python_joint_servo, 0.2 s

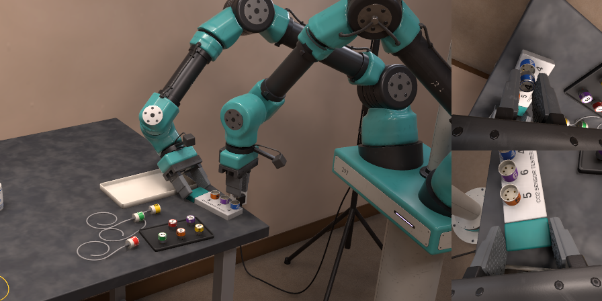R joints 0 56 82 28 65 52, 626 -120 24, -31 70 -65, 91 41 0, 54. L joints -28 47 111 -31 35 0, 561 -9 72, 1 -1 -100, 82 57 0, 19. Camera 1223 1405 875, -37 -83 -41, -92 38 5
right.servo_j([-0.004, 0.981, 1.430, 0.497, 1.133, 0.910])
right.gripper.move(0.054)
left.servo_j([-0.493, 0.821, 1.941, -0.547, 0.612, 0.008])
left.gripper.move(0.019)

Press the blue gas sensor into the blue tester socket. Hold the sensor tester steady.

right.gripper.move(0.044)
left.servo_j([-0.492, 0.821, 1.938, -0.543, 0.613, 0.006])
left.gripper.move(0.000)
